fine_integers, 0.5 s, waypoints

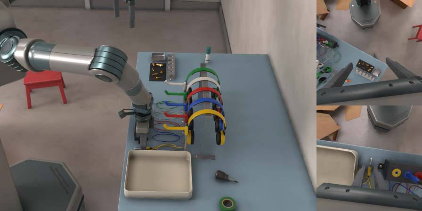R 422 -541 16, 0 0 -100, 60 80 0, 30. L 663 -25 333, 0 0 -100, 0 100 0, 128. Camera -265 -1598 1257, 46 63 -63, 81 -58 1
42237,-54132,1583,10009,29768,52,2957,66323,-2477,33282,14,-31397,-27,12800

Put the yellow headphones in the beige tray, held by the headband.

42398,-54175,4350,10008,29767,47,3356,66327,-2484,33271,12,-31405,-11,12800
